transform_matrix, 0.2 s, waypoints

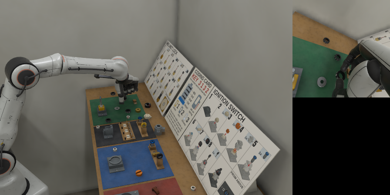R 725 -42 41, 3 1 -100, 85 52 3, 11, tips 24 43 154, 25 87 157, 9 62 97, -14 58 87, -31 57 78. Base. Camera -207 -997 800, 66 57 -49, 64 -76 -1
matrix: -0.524 0.851 0.034 0.725 0.852 0.524 0.010 -0.042 -0.009 0.034 -0.999 0.041; gripper: 0.011; thumb: 0.024 0.043 0.154; index: 0.025 0.087 0.157; middle: 0.009 0.062 0.097; ring: -0.014 0.058 0.087; little: -0.031 0.057 0.078
base: 0.000 0.000 0.000

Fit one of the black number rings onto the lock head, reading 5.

matrix: -0.651 0.759 0.027 0.704 0.759 0.650 0.023 -0.031 0.000 0.036 -0.999 0.059; gripper: 0.008; thumb: 0.024 0.045 0.153; index: 0.025 0.085 0.156; middle: 0.009 0.062 0.098; ring: -0.015 0.058 0.087; little: -0.029 0.057 0.079
